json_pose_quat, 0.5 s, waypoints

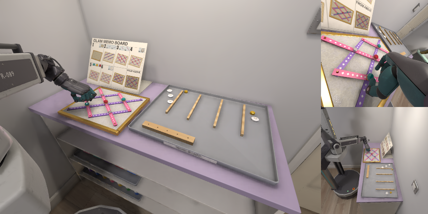R 457 289 50, 0 0 -100, 60 -80 0, 11, tips 18 26 104, 18 69 105, 6 36 87, -8 31 78, -18 32 70. Base. Camera 124 -349 458, 69 42 -58, 51 -86 -1
{"arm": {"position": [0.457, 0.289, 0.050], "rotation": [0.000, -0.949, -0.315, 0.000], "gripper": 0.011, "thumb": [0.018, 0.026, 0.104], "index": [0.018, 0.069, 0.105], "middle": [0.006, 0.036, 0.087], "ring": [-0.008, 0.031, 0.078], "little": [-0.018, 0.032, 0.070]}, "base": [0.000, 0.000, 0.000]}

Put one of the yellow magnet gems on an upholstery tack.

{"arm": {"position": [0.457, 0.289, 0.065], "gripper": 0.013, "thumb": [0.018, 0.025, 0.104], "index": [0.017, 0.070, 0.105], "ring": [-0.009, 0.031, 0.077], "little": [-0.017, 0.033, 0.071]}}
